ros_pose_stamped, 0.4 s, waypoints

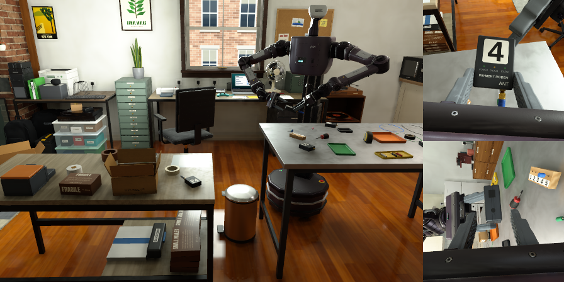R 438 -25 252, 24 94 -23, 13 -27 -95, 48. L 437 55 244, 31 -73 -61, -93 -38 -2, 54. Base. Camera 2336 673 710, -78 -53 -34, -57 82 1
right_pose: {position: {x: 0.4377, y: -0.0249, z: 0.2523}, orientation: {x: -0.785, y: 0.023, z: -0.136, w: 0.604}}
right_gripper: {position: 0.0475}
left_pose: {position: {x: 0.4372, y: 0.0554, z: 0.2438}, orientation: {x: 0.741, y: -0.505, z: 0.372, w: 0.239}}
left_gripper: {position: 0.0543}
base: {forward: 0.0000, left: 0.0000, turn_left: 0.000}

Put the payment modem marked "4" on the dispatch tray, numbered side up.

right_pose: {position: {x: 0.4308, y: -0.0478, z: 0.2582}, orientation: {x: -0.784, y: 0.022, z: -0.136, w: 0.605}}
left_pose: {position: {x: 0.4603, y: 0.1070, z: 0.2358}, orientation: {x: 0.824, y: -0.412, z: 0.334, w: 0.200}}
left_gripper: {position: 0.0445}
base: {forward: 0.0000, left: -0.0003, turn_left: 0.000}
